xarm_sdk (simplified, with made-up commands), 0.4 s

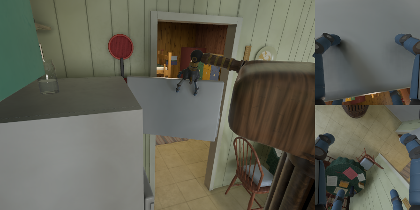R 637 -96 1859, 2 14 -99, 83 55 10, 195, tips 0 -110 179, 109 0 179, 0 109 179, -109 0 179. L 713 679 1601, 45 32 -83, -84 47 -27, 169, tips 0 95 178, 94 -1 179, 0 -94 179, -94 0 179. Camera -536 301 1917, 84 42 -35, 46 -89 2
right.set_servo_cartesian([637.1, -96.3, 1859.4, 174.3, -5.9, 124.3])
right.set_gripper_position(850)
right.move_thumb(0.0, -109.6, 178.9)
right.move_index(109.4, 0.0, 179.0)
right.move_middle(0.0, 109.4, 179.0)
right.move_ring(-109.4, 0.0, 179.0)
left.set_servo_cartesian([712.7, 679.0, 1601.1, -161.8, 28.5, -110.4])
left.set_gripper_position(737)
left.move_thumb(0.0, 94.8, 178.4)
left.move_index(93.6, -1.0, 178.9)
left.move_middle(-0.1, -94.1, 178.7)
left.move_ring(-94.4, 0.0, 178.9)

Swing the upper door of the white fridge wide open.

right.set_servo_cartesian([636.8, -96.0, 1859.5, 174.2, -5.9, 124.3])
left.set_servo_cartesian([787.0, 717.8, 1593.2, -155.5, 27.1, -101.1])
left.set_gripper_position(736)
left.move_thumb(0.0, 94.7, 178.5)
left.move_index(94.6, -0.1, 178.9)
left.move_middle(-0.1, -94.5, 178.7)
left.move_ring(-94.7, 0.0, 178.8)
